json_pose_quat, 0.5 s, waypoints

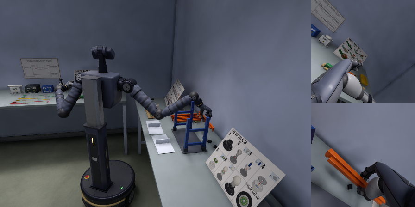R 147 -848 176, -17 -12 -98, 48 -87 3, 16, tips 16 29 124, 24 60 125, 7 60 125, -10 43 56, -22 42 51. L 302 488 273, 77 -63 -5, -64 -77 -10, 96, tips 15 12 123, 21 -106 124, 4 -106 125, -13 -107 122, -28 -104 102. Base. Camera -1248 -883 855, 88 29 -38, 32 -95 3
{"right": {"position": [0.147, -0.848, 0.176], "rotation": [0.039, 0.963, 0.247, -0.098], "gripper": 0.016, "thumb": [0.016, 0.029, 0.124], "index": [0.024, 0.060, 0.125], "middle": [0.007, 0.060, 0.125], "ring": [-0.010, 0.043, 0.056], "little": [-0.022, 0.042, 0.051]}, "left": {"position": [0.302, 0.488, 0.273], "rotation": [0.200, 0.671, -0.277, 0.658], "gripper": 0.096, "thumb": [0.015, 0.012, 0.123], "index": [0.021, -0.106, 0.124], "middle": [0.004, -0.106, 0.125], "ring": [-0.013, -0.107, 0.122], "little": [-0.028, -0.104, 0.102]}, "base": [0.000, 0.000, 0.000]}

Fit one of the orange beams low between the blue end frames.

{"right": {"position": [0.129, -0.826, 0.146], "rotation": [0.026, 0.964, 0.244, -0.101], "gripper": 0.001, "thumb": [0.016, 0.042, 0.121], "index": [0.023, 0.055, 0.123], "middle": [0.006, 0.054, 0.122], "ring": [-0.010, 0.043, 0.055], "little": [-0.021, 0.042, 0.051]}}
